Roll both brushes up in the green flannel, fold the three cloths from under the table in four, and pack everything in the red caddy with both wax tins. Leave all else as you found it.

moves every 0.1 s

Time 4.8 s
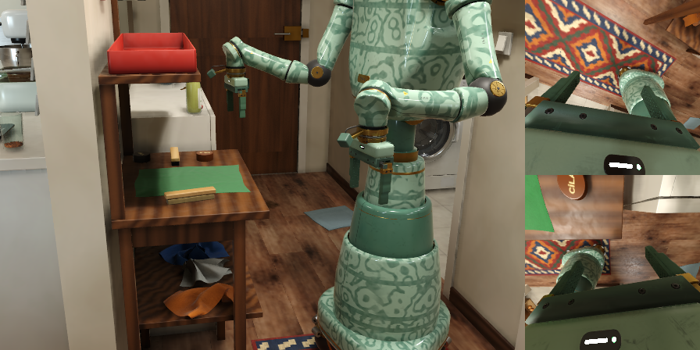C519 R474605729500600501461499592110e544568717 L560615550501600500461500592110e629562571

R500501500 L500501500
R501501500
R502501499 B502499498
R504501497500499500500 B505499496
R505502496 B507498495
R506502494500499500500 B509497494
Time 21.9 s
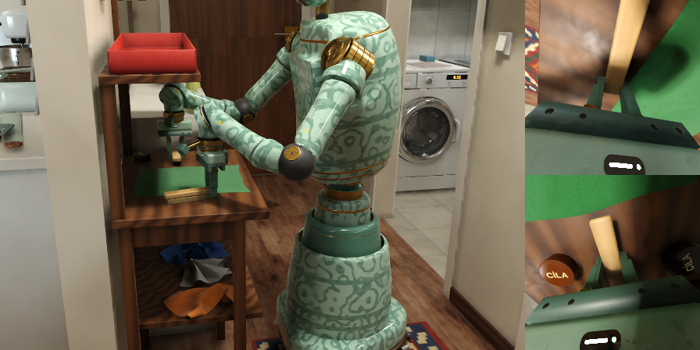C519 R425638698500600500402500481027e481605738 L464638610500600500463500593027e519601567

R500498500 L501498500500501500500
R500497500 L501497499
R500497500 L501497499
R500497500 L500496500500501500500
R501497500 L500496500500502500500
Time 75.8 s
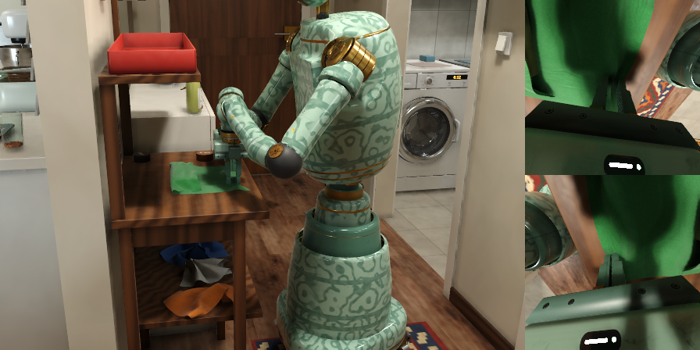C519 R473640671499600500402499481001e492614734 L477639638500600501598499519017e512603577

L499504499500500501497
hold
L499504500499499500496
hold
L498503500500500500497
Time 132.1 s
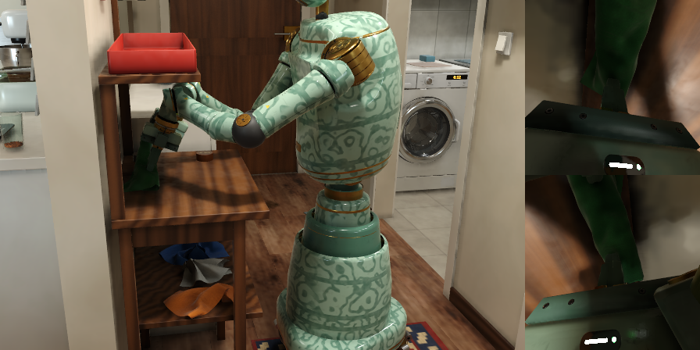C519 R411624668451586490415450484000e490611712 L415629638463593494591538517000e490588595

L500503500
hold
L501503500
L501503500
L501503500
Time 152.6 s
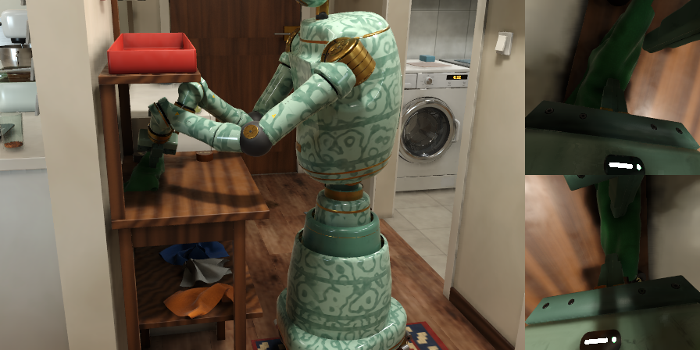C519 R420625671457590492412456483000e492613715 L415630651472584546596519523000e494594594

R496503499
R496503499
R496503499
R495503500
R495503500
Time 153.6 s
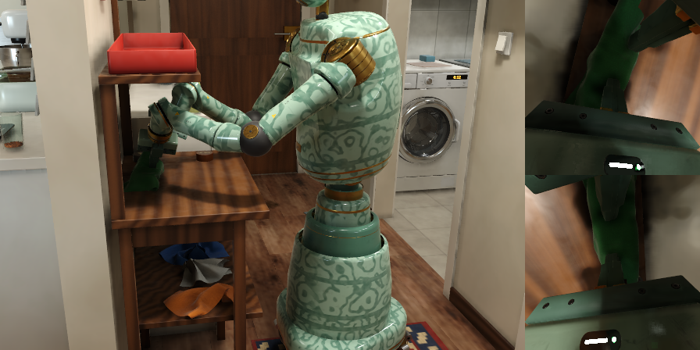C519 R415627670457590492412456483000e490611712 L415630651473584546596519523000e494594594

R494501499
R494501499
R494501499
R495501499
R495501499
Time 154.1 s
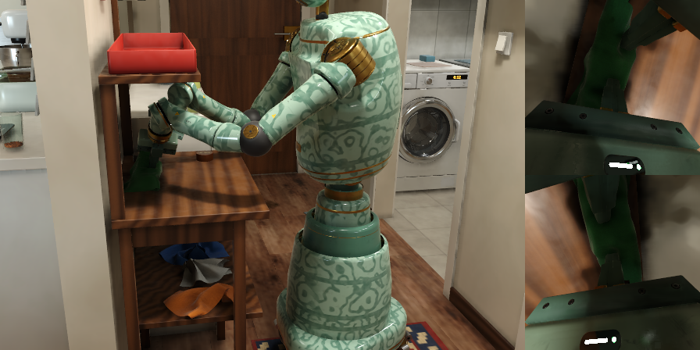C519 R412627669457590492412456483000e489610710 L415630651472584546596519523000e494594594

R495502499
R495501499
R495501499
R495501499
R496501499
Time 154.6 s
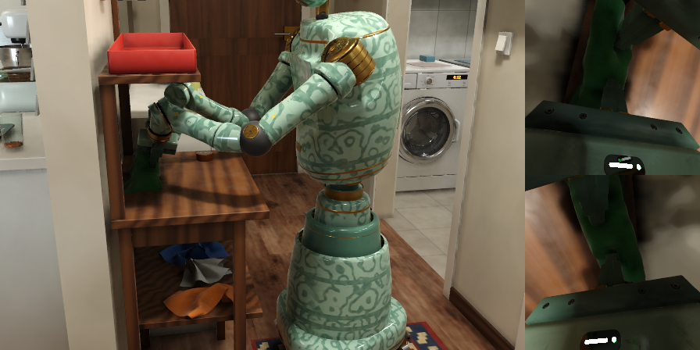C519 R409627668457590492412456483000e488609709 L415630651472584546595519523000e494594594

R497501500
R498501500
hold
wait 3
L501505500
hold
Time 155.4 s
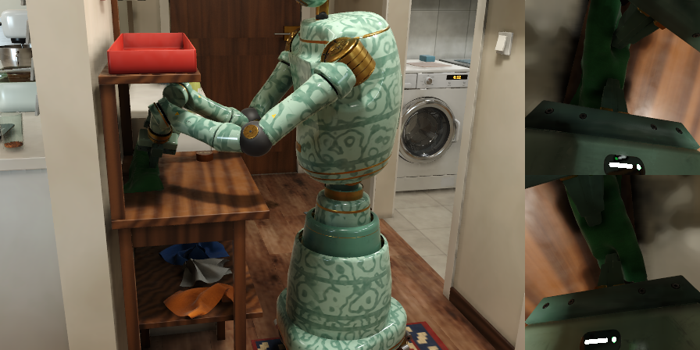C519 R408627668457590492412456483000e488608709 L415630651472584546595519523000e494594594

L501506500499500499500
hold
L501507500
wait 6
R499501500
R497501499
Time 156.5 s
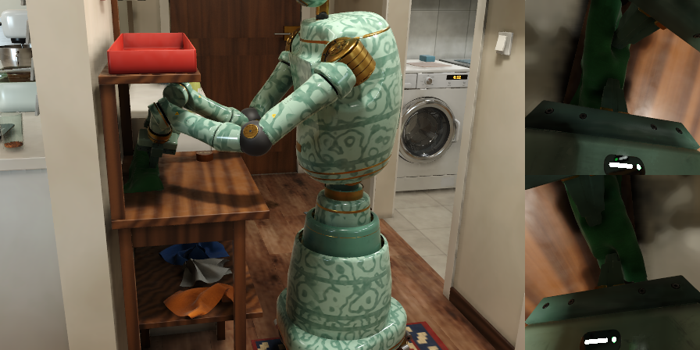C519 R408627668457590492412456483000e488608709 L415630651473585546596519523000e494594594

R496501499
R496501499
R496501499
R496501499500500500500 L501507500
R496502499
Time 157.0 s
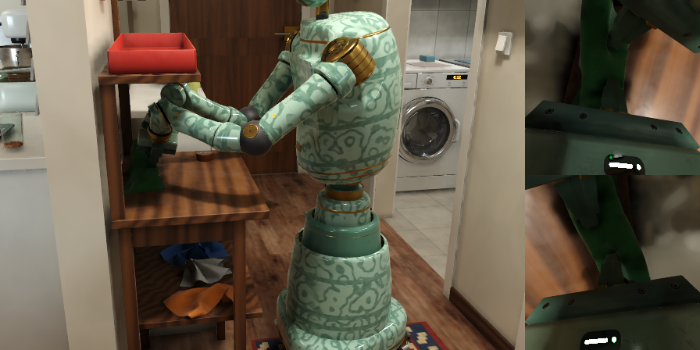C519 R407627668457590492412456483000e487607708 L415630651472585546596519523000e494594594

R495502500
R495502500e495497502
R496501500
R496501499
R496501499
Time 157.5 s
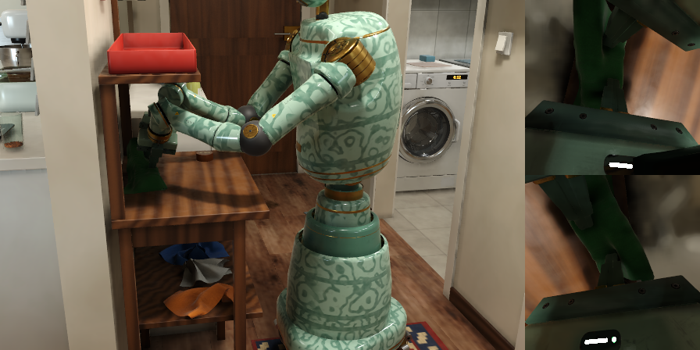C519 R405627668457590492412456483000e485606708 L415630651472585546596519523000e494594594

R497501499
hold
hold
hold
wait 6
R503501501
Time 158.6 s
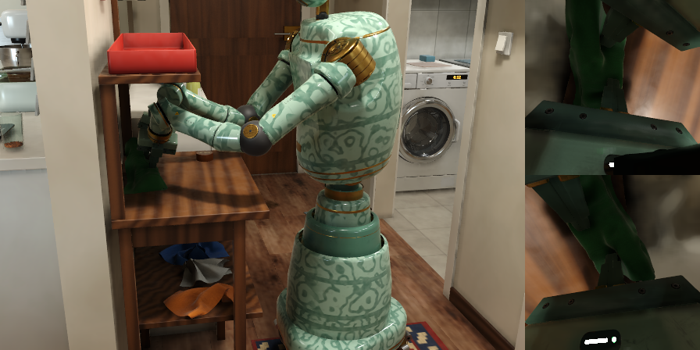C519 R404627667457590492412456483000e485605707 L415630651473585546596518523000e494594594

R507500503 L501506500
R510500504 L501505500
R511499504
R512499505 L503505500
R512498506 L505504500
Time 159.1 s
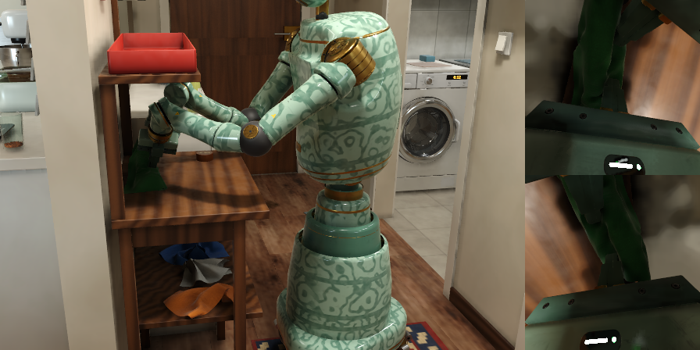C519 R410626670457590492412456483000e487608710 L415630651473585546596518523000e494594594

R513498507 L506505500
R514498506 L507505500
R514498506 L509504499
R513498507e501504513 L510504499
R513497507 L510504500
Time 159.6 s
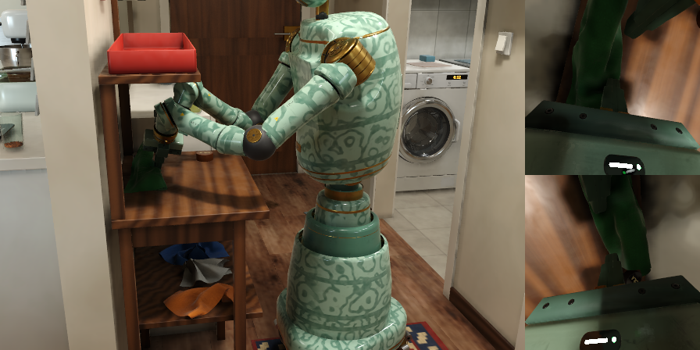C519 R417624673456590492412456483000e490612715 L419631651473585545596518523000e496596592

R513498507 L510503500
R514498506 L511502500
R514498506 L511502500
R514497506 L510501500
R513498506 L510501500
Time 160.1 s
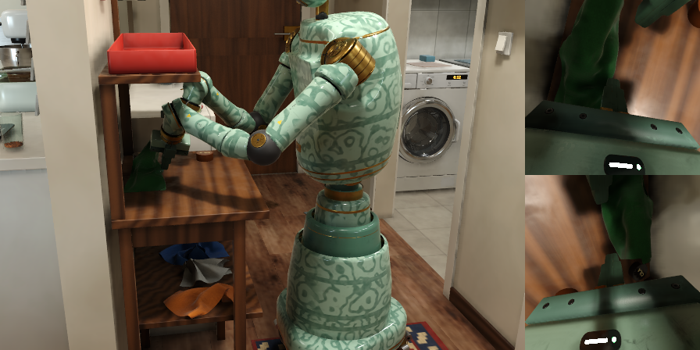C519 R424622676457590492412456483000e492614720 L424631651473585545596518523000e499598589

R512499506 L510501500
R512499505 L510501500
R512499505 L510501500
R512499505e498499513 L511501500
R512499505 L511501500
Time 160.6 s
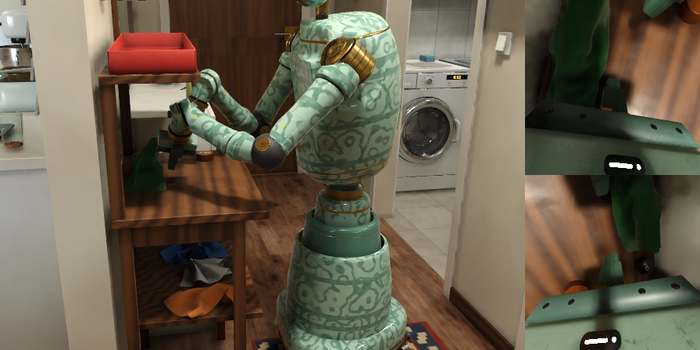C519 R430621679457590492412456483000e493615726 L430631651473585545596518523000e502600586

R511498505 L510501501
R512499504 L510501501
R511499504 L510501500
R511499505 L510501500
R511499505 L510501500
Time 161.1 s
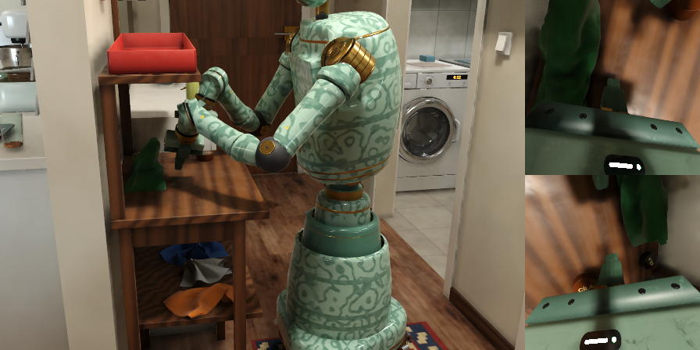C519 R436620681456590492412456483000e494615731 L435631651473585545596518523000e505601584

R512499505 L510501500
R512499505 L510501500
R512499505 L510501500
R511499504 L510501501
R511499505 L509501501
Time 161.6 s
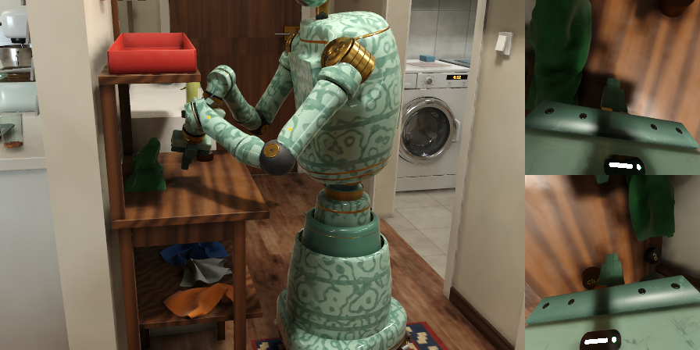C519 R442619683457590492412456483000e494615736 L440631652473585545596518523000e508603582

R511499504 L507501500
R507500503
hold
hold
L499500497499496500500
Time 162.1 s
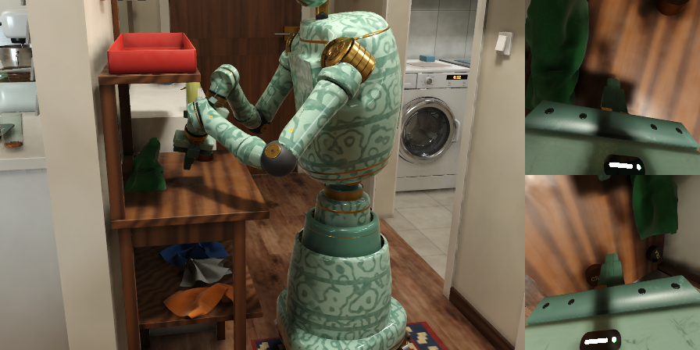C519 R444618684457590492412456483000e494615738 L441631651473585545596518523000e509603581

R501501500 L498498493499493499510
L498496491498490499506
L497496490498489498497
L496496489498488498500
L495495488498487498500
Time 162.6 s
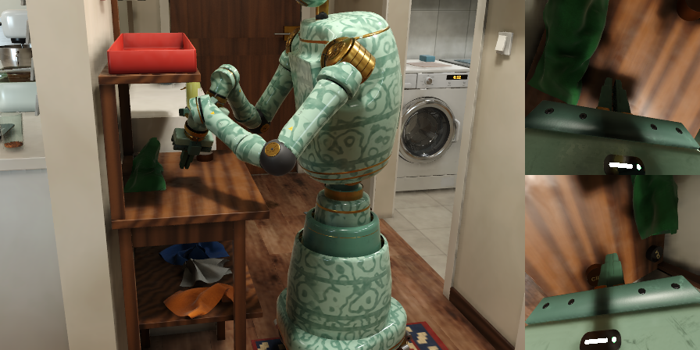C519 R444618684457590492412456483000e494615739 L439629647468587537591517539005e508602579

L495495488497486498500
L494496488497485497504
L492497488497484497500
L491497488496484498503
L491498489496483498500e491497508
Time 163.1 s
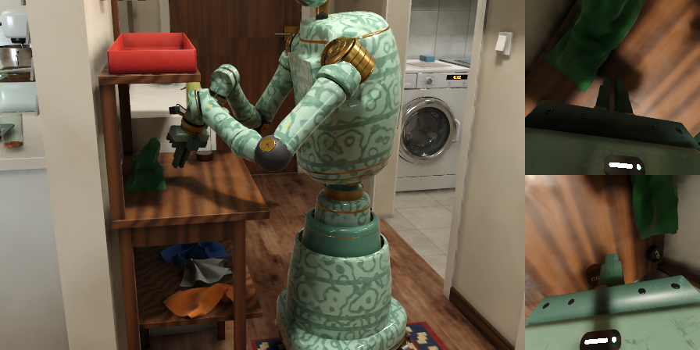C519 R444618684457590492412456483000e494615739 L435627640463591521576516563010e505599580

L490498490497483497503
L488500490499482499500
L487500490501482502504
L487501490502482504500
L486501490503482504503
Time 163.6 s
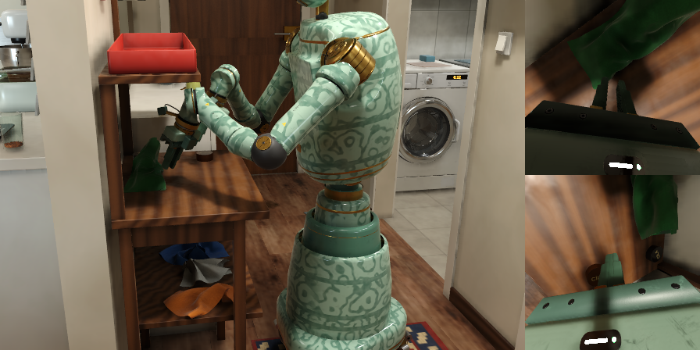C519 R444618684457590492412456483000e493615739 L429626635458590509554517582017e503599583

L485502491503482504500
L484502491503482504503
L483502491503483505500
L482502491503483505503
L482502493503483504500
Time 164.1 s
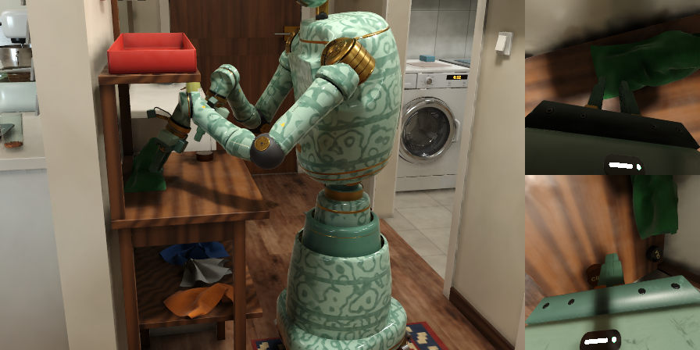C519 R444618684457590492412456483000e494615739 L419627630450586499521514597026e502600587

L481501494503483504503
L480502494502484504500
L480503495502486504500
L479506496504488504500
L479510496505490504500
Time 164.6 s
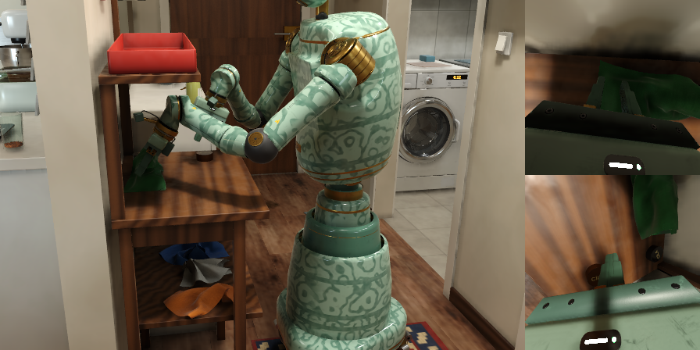C519 R444618684457590492412456483000e493615739 L408629627446584490494509599029e498598593

L479514496505491503500
L479516497505492503500
L480516498505493503500
L483515498504495503500
L490509499502497502500
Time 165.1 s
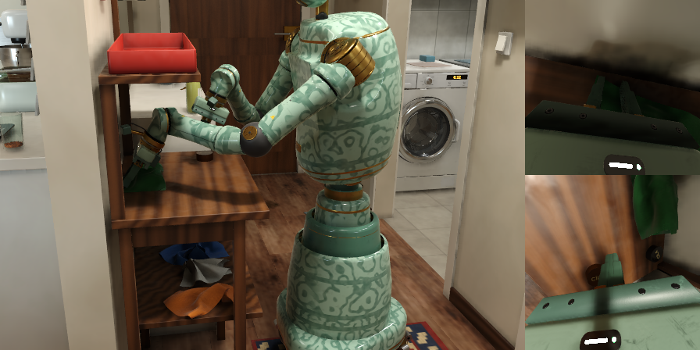C519 R444618684457590492412456483000e493615739 L399636626444582489482501598029e494595599

hold
hold
hold
hold
L502504498
L504507497
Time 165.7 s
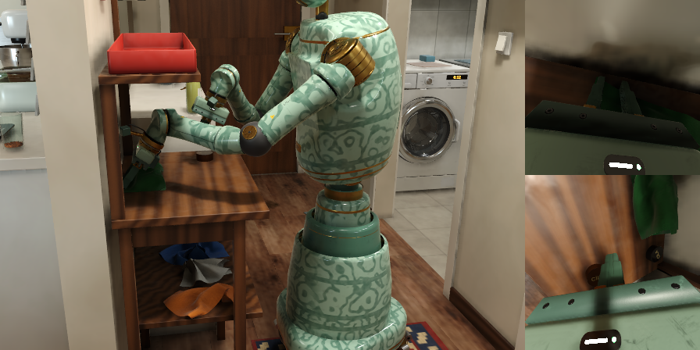C519 R444618684457590492412456483000e494615739 L398637625443582489481500598029e494595599

L504507497
L502504498
L501504499
L500504500
R500501500
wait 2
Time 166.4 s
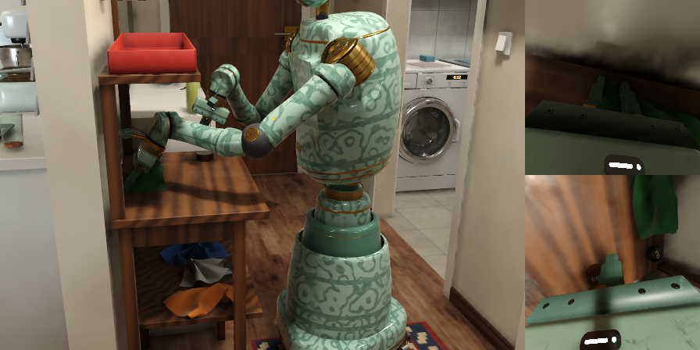C519 R444618684457590492412456483000e494615739 L399638625443581489481500598029e495596598

L500503500501500499496
hold
hold
L501504500
L500504500500500500496
L500503500
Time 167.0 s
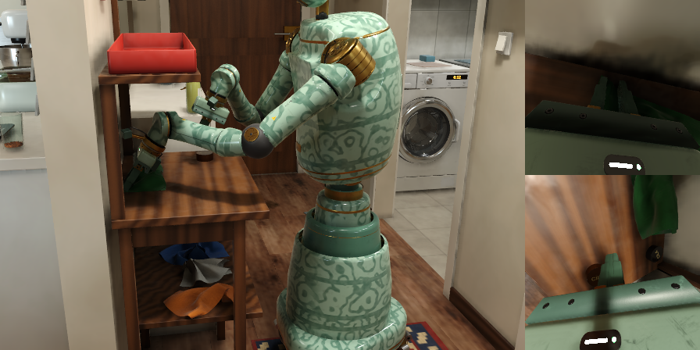C519 R444618684457590492412456483000e493615739 L399638625443582489481500598021e495596598

L500504500500500500496
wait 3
L501503500
hold
L500504500
hold
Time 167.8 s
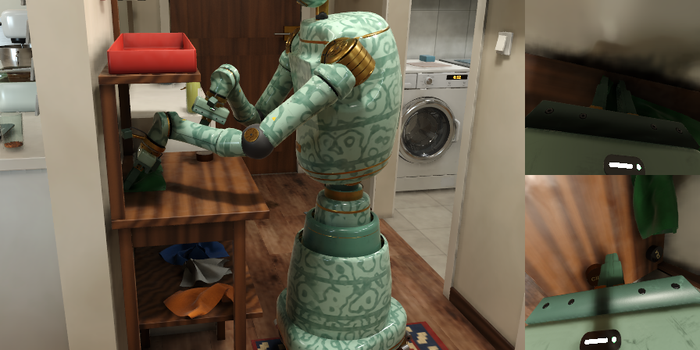C519 R444618684457590492412456483000e493615739 L399638625443581489481500598017e495597598

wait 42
L500503500500500499496
hold
L500504500
hold
hold
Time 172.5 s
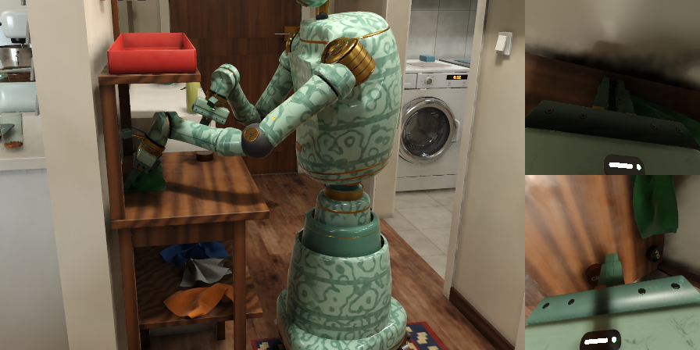C519 R444618684457590492412456483000e493615739 L399638625443582489481500598013e495596598

hold
hold
hold
hold
hold
hold
L501503500
hold
L500504500
hold
hold
hold
hold
hold
hold
hold
hold
L500503500
hold
L500504500
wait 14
L500503500
hold
L500504500
hold
hold
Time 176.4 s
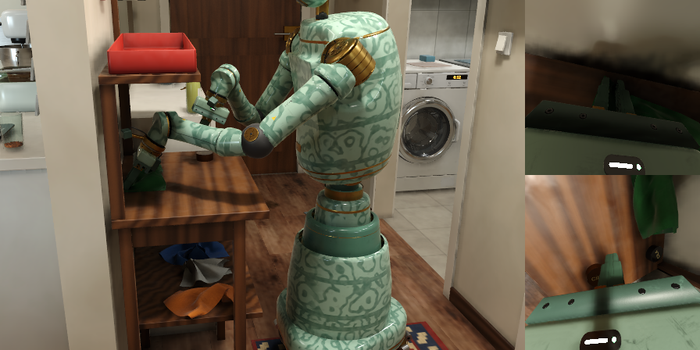C519 R444618684457590492412456483000e493615739 L399638625443582489481500598013e495596598

hold
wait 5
L501503500500500500494
L500504500500500500494
L500504500500500500495
hold
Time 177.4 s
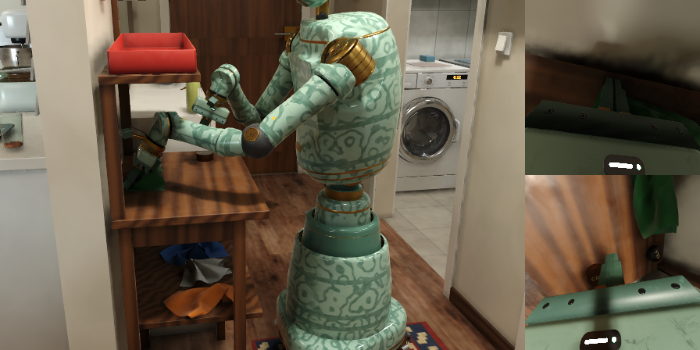C519 R444618684457590492412456483000e493615739 L399638625443581489481500598002e495596598

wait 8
L501498500
L502495500
L502492500500500499500
L503490500
L504488500
